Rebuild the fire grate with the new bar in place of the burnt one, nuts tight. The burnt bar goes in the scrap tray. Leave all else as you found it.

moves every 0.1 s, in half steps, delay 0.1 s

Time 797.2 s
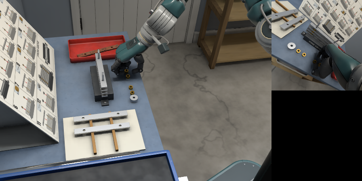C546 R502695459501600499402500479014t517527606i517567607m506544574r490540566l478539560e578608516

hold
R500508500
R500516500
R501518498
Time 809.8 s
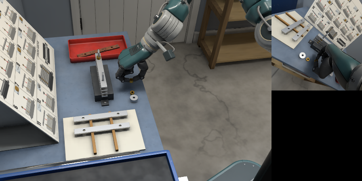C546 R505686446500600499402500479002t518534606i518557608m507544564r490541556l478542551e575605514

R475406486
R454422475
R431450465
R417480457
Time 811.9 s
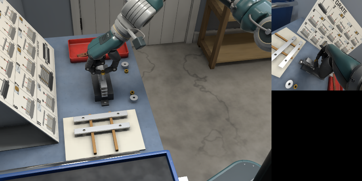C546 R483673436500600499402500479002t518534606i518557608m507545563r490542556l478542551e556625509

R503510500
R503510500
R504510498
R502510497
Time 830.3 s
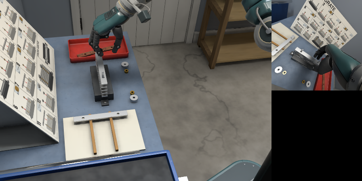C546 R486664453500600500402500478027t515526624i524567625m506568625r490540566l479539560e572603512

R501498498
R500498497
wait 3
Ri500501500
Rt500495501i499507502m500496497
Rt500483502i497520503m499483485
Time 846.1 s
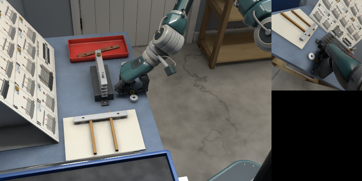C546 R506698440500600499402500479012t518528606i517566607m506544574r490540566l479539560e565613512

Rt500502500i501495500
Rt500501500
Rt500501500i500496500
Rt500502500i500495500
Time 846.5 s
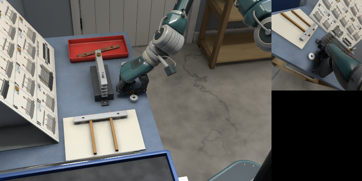C546 R506698440500600499402500479006t518531606i518561607m506544574r490540566l479539560e565613512

Rt500503500
Rt500504500i501495500
Rt500500499i500499499
Rt501502498i501497498m500500499r500501499l500500499
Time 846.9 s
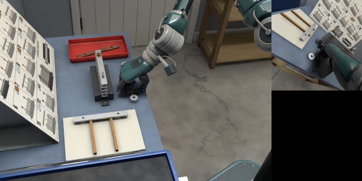C546 R506698440500600499402500479002t517533607i519558608m506544574r490540566l479539560e565612512

Rt501505497i501494496m500500497r500500497l501500497
Rt501507497
Ri501493497m500500497r500500497
Rm500500497r500500497l501500497
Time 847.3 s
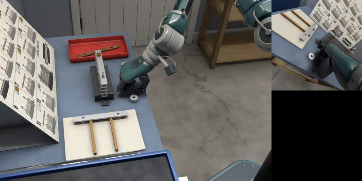C546 R506698440500600499402500479002t518534606i518557608m506544571r490540563l479539557e565612512

Rm500500497
Rm500500497r500500497
Rm500500497r500501497l500500498
hold
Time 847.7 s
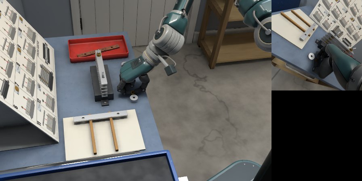C546 R506698440500600499402500479002t518534606i518557608m506544567r490540560l479539554e565612512

R501490498m500500497r500501498l500501498
R501468498
R501442498m500500497r500501498
R504422498i501493496m500501498l500501499
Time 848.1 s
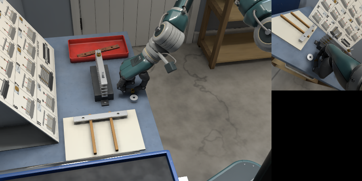C546 R506692440500600499402500479002t518534606i518557608m506544564r490541557l479540552e567609512

R500408497
R492400497r499501499
R474406495
R450422490
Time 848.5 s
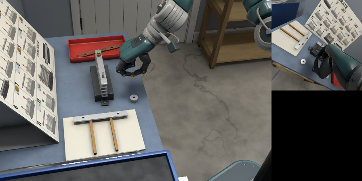C546 R504673440500600499402499479002t518534606i518557608m506545563r490542556l479541552e573601511

R428450486
R413478482
R420502482
R444516488e449566491
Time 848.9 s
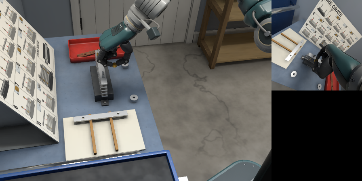C546 R487667436500600499402500479002t518534606i518557608m506545563r490542556l478541552e561611509

R470514493
R490506497
hold
hold
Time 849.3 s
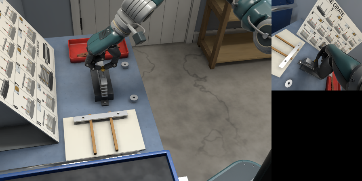C546 R483669436500600499402500479002t518534606i518557608m506545563r490542556l478541552e557617508

hold
R501502498
R501504498
R504508498
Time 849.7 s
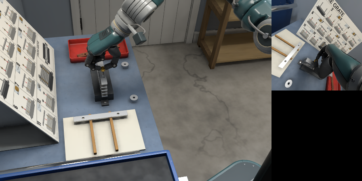C546 R483669436500600499402500479002t518534606i518557608m506545563r490542556l478541552e557617508

R504510498
R503510500
R503510500
R503510500
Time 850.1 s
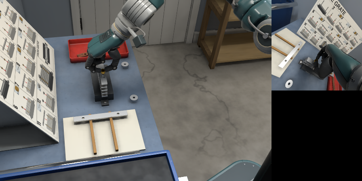C546 R483672436500600499402500479002t518534606i518557608m506545563r490542556l478541552e557618508

R501510498
R502510497
R503510500
R503510500
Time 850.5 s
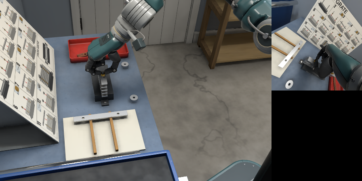C546 R483674436500600499402500479002t518534606i518557608m506545563r490542556l478541552e556618508

R503510500t499506497i502492495r500501499l500501499
R504508498
R503504500t499505498i501493496
Rt500502499i500497498
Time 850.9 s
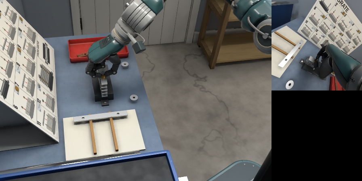C546 R483676436500600499402500479002t517534606i519557608m506545563r490543555l478542551e556619508

R503500500t501500500i499500500r500499501l500499501
Rt501499500i500501500
Rt501497500i500502500
Rt501496501i500503500
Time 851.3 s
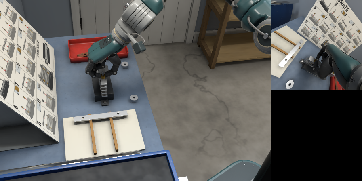C546 R483676436500600499402500479004t518533606i518559608m506545563r490542556l478541552e556619508

Rt500495500i499504500
Rt499494500i499508499m500499505r500499502l500500502
Rt499496500m500498507r500499506l500500503
Rm500498508l501499503
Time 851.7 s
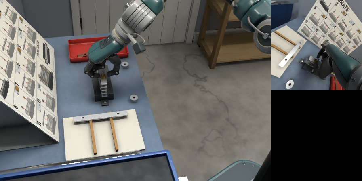C546 R483676436500600499402500479013t518526606i517566607m506544567r490541559l478541553e556619508

Ri500502500m500500506l502497504
Rm500501504r500500502l501498504
Rm500501503r500500502
Rr500500502l500500502
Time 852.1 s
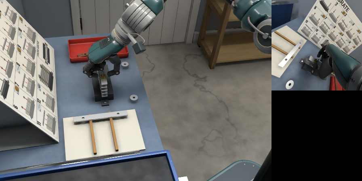C546 R483676436500600499402500479015t518526606i517568607m506544574r490541564l479539558e556619508

Rr500500502l500500502
Rr500500502
R501480498
R502458497
R503444490
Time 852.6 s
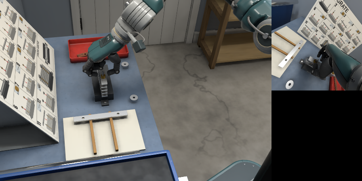C546 R483673436500600499402499479015t518526606i517568607m506544574r490541566l478539560e557618508

R503444477e480532493
R500460470501500498500e474526488
R500480467e479484482
R501492473e489462484
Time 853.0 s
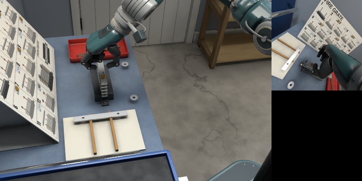C546 R483665431500600500402500479015t518526606i517568607m506544574r490541566l478539560e552619506

R502494484e494480491
hold
hold
hold
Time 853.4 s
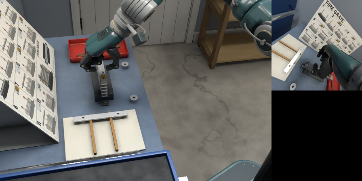C546 R483664429500600500402500479015t518526606i517568607m506544574r490541566l478539560e552616504

Rt500499501i500501503m500500501
Rt500493510i499510512m499501514
Rt500479517i501524517m498515536
Rt500468515i505532513m499546547
Rt500469507m501560536
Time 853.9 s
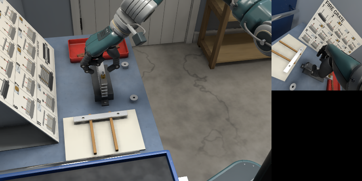C546 R483664429500600500402500479038t518513620i517585623m505549599r490541566l478539560e552616504

Rt498481501i505511501m502543516
Rt498492499i503506499m501525502
Rt498498499
hold
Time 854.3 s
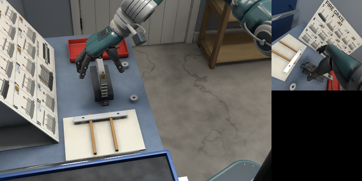C546 R483664429500600500402500479096t516488623i523605625m506603626r490541566l478539560e552616504

hold
R502496491502488501500
R502494481500468500500t500504501i500499500m500499499
R504494475500452500500t500510502i500494501m500494500
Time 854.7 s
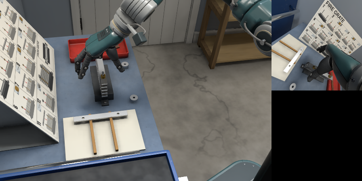C546 R483664428500600500404500473096t515488623i524606624m506606626r490541566l478539560e552616504

R504496475500444500500t500515502i500489501m500488500
R503496477499440502500i500486501m500488500
R501498478497440500500t500508500i500487500m500488500
R502500481498440499500i500488500m500488500
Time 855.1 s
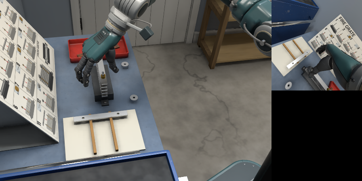C546 R483663423500600500422500437077t515501625i524593626m506594625r490541566l478539560e551619504

R502498481500440500500i500489500m500488500
R503498480499440502500t500501498i500488500m500488500
R504498481499440502500t500507499i500488500m500488500
R503502482499440502500t500511500i500488500m500488500
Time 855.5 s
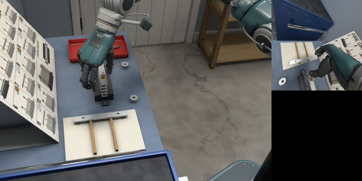C546 R483663419500600500456500410059t515505624i524578626m506580625r490541566l478539560e547614500

R503504480499440502500t500512500i500495500m500493500
R503510480500442500500t500512500i500495500m500495500
R503518477500442500500t500511500m500497500
R504538478497450500500t500501500
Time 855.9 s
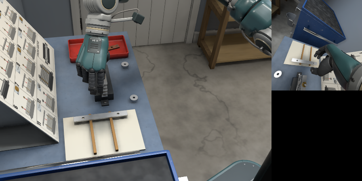C546 R483665415500600500497500400036t515519624i524569626m506570625r490541566l478539560e540611491

R504562481497462500500t500504499i500496499m500495499r500500499l501501499
R503576490500478500500t500503500i500500499m500499500r500499500l501500500
R504576495i500499500m500499500
R503564500t500508499i500498500m500498499r500500498l500500499
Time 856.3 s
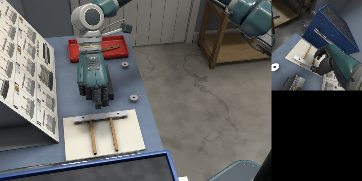C546 R483678411501600499520499402028t515524624i524566625m506567625r490540565l479539559e535614486

R504548501t499500500i500501501m500501500r500500501l500501500
R503528500t499500500r500500501l500500501
R503512500l500500501
Ri500501500
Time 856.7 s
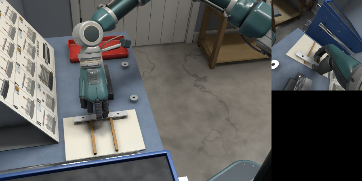C546 R483687411501600499520499402026t515526624i524567626m506567625r490540566l479539560e534616485

hold
hold
R503504500
R504514498
R504520498500498500500
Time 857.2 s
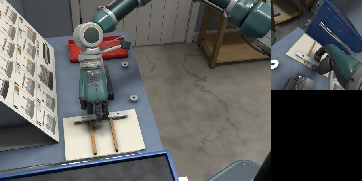C546 R483689411500600499520499402027t515526624i524568626m506568625r490540566l479539560e534616485

R504518498
R503512500
hold
hold
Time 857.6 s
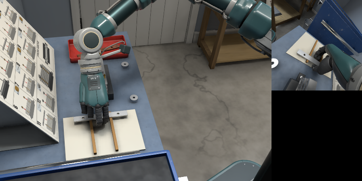C546 R483692411500600499521499402027t515526624i524568626m506568625r490540566l479539560e533617484

Ri500499500
Rt500505500i500494500m500495500
hold
Ri500494500
Rt500504500i500494500m500495500
